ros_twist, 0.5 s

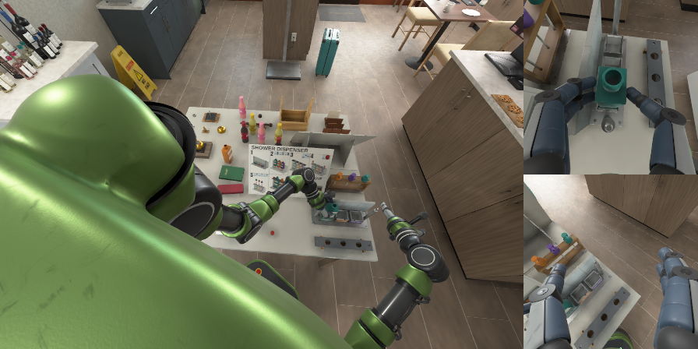R 595 -204 308, 76 -11 -64, -14 -99 0, 126, tips 0 -75 146, 12 74 147, -12 74 147. L 552 15 137, 42 -55 -72, -80 -60 -1, 40, tips 0 29 144, 12 -28 146, -12 -28 146. Base. Camera 85 44 1008, 39 34 -86, 65 -76 0

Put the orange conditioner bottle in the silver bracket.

right_twist: {linear: {x: -0.001, y: 0.000, z: 0.000}, angular: {x: 0.00, y: 0.00, z: 0.00}}
right_gripper: {position: 0.126}
right_thumb: {thumb_x: 0.000, thumb_y: 0.000, thumb_z: 0.000}
right_index: {index_x: 0.000, index_y: 0.000, index_z: 0.000}
right_middle: {middle_x: 0.000, middle_y: 0.000, middle_z: 0.000}
left_twist: {linear: {x: -0.067, y: 0.132, z: 0.094}, angular: {x: 0.00, y: 0.01, z: 0.27}}
left_gripper: {position: 0.065}
left_thumb: {thumb_x: 0.000, thumb_y: 0.024, thumb_z: 0.002}
left_index: {index_x: 0.000, index_y: -0.025, index_z: 0.002}
left_middle: {middle_x: 0.000, middle_y: -0.025, middle_z: 0.002}
cmd_vel: {linear: {x: 0.000, y: 0.000}, angular: {z: 0.000}}
